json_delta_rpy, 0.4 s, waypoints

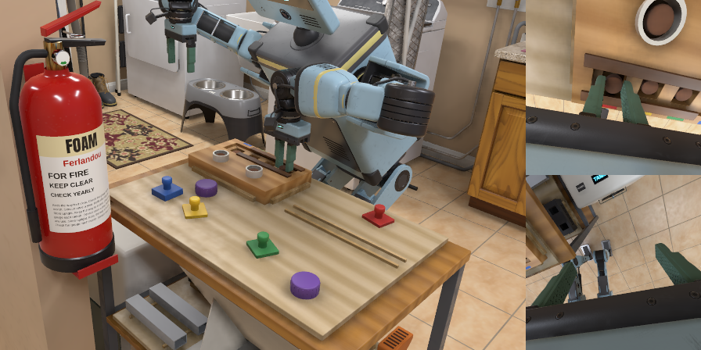R 394 -271 1016, 0 0 -100, 0 -100 0, 110. L 348 188 863, 0 0 -100, 18 -98 0, 23. Base. Camera 1115 1125 1415, -54 -72 -44, -81 58 5

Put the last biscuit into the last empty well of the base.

{"right": {"position": {"x": 0.1, "y": 0.0, "z": -0.3}}, "left": {"position": {"x": 0.3, "y": 0.1, "z": -8.6}, "rotation": {"roll": 0.0, "pitch": -0.3, "yaw": 0.0}, "grip": 0.35}, "base": {"forward": -0.1, "left": 0.2, "turn_left": 0.0}}
